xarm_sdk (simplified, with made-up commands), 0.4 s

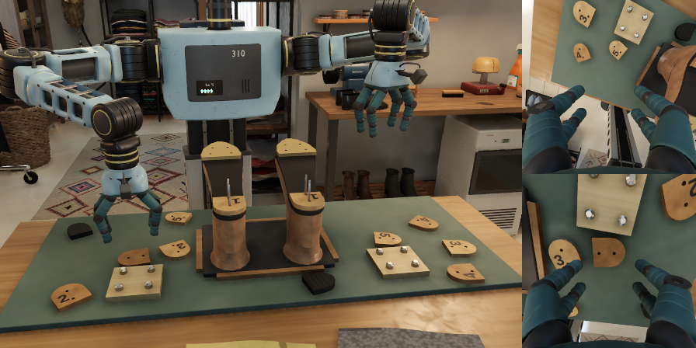R 480 -249 955, 0 0 -100, 9 -100 0, 70, tips 19 -43 131, 19 43 131, -19 43 131, -19 -43 131. L 470 275 1125, 0 0 -100, 28 -96 0, 66, tips 19 41 131, 19 -41 131, -19 -41 131, -19 41 131. Base. Camera 1301 -177 1383, -90 21 -37, 23 97 0
right.set_servo_cartesian([480.2, -249.2, 954.7, 179.8, 0.2, 4.9])
right.set_gripper_position(529)
right.move_thumb(18.5, -42.8, 131.1)
right.move_index(18.6, 42.9, 131.2)
right.move_middle(-18.6, 42.9, 131.3)
right.move_ring(-18.6, -42.8, 131.2)
left.set_servo_cartesian([470.0, 274.9, 1124.8, -179.8, 0.0, 16.2])
left.set_gripper_position(499)
left.move_thumb(18.5, 41.1, 131.2)
left.move_index(18.6, -40.7, 131.0)
left.move_middle(-18.6, -41.3, 131.0)
left.move_ring(-18.6, 41.1, 130.9)
base.move(0.0, 0.0, 0.0)

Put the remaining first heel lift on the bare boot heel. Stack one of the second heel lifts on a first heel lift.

right.set_servo_cartesian([480.2, -249.6, 943.5, 179.8, -0.1, 4.9])
right.set_gripper_position(533)
right.move_thumb(18.5, -43.1, 131.1)
right.move_index(18.6, 43.0, 131.2)
right.move_middle(-18.6, 43.0, 131.3)
right.move_ring(-18.6, -42.9, 131.2)
left.set_servo_cartesian([470.1, 275.0, 1124.7, -179.8, 0.0, 16.2])
left.set_gripper_position(501)
left.move_thumb(18.5, 40.6, 131.3)
left.move_middle(-18.6, -41.9, 130.9)
left.move_ring(-18.6, 40.8, 130.8)
base.move(0.0, 0.1, 0.0)
